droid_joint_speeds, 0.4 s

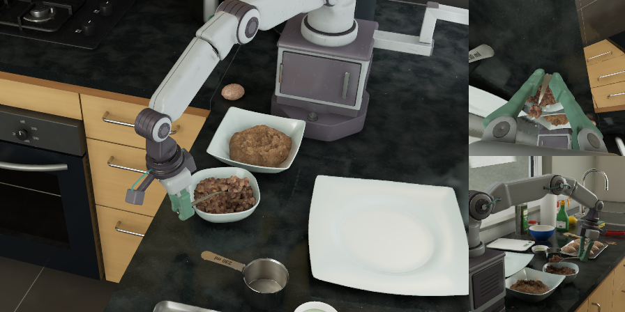R joints 21 78 42 5 73 -162, 493 -176 80, -17 15 -97, -66 -75 0, 11. Camera 1384 156 986, -75 -20 -64, -27 96 2

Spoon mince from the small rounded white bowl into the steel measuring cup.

[0.01, 0.02, -0.07, 0.04, 0.03, 0.18, 1.00]
